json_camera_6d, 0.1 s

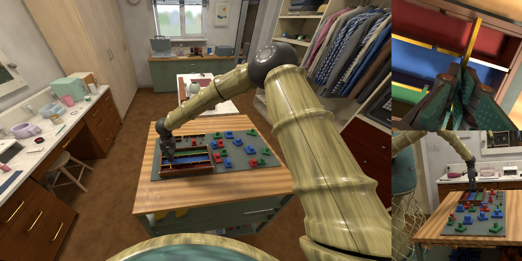R -148 155 808, 1 75 66, -99 9 -10, 4. Base. Camera 720, 0 -77 -64
{"arm": {"position": [-0.148, 0.155, 0.808], "rotation": [0.134, 0.653, -0.745, -0.991, 0.094, -0.096], "gripper": 0.004}, "base": [0.000, 0.000, 0.000]}

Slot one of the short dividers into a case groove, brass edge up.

{"arm": {"position": [-0.148, 0.158, 0.811], "rotation": [0.135, 0.633, -0.763, -0.991, 0.096, -0.095], "gripper": 0.000}, "base": [0.000, 0.000, 0.000]}
